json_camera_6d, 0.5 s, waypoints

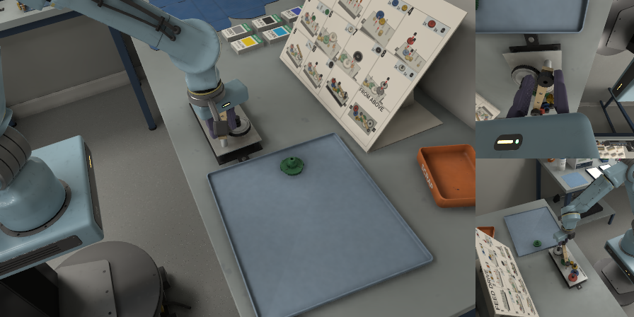R -45 -56 753, 13 68 73, -85 45 -26, 33. Base. Camera 589, -12 -67 -73
{"arm": {"position": [-0.045, -0.056, 0.753], "rotation": [0.502, 0.586, -0.636, -0.855, 0.448, -0.262], "gripper": 0.033}, "base": [0.000, 0.000, 0.000]}

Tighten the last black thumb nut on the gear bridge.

{"arm": {"position": [-0.034, -0.052, 0.748], "rotation": [0.984, 0.002, -0.178, -0.121, 0.742, -0.660], "gripper": 0.033}, "base": [0.000, 0.000, 0.000]}
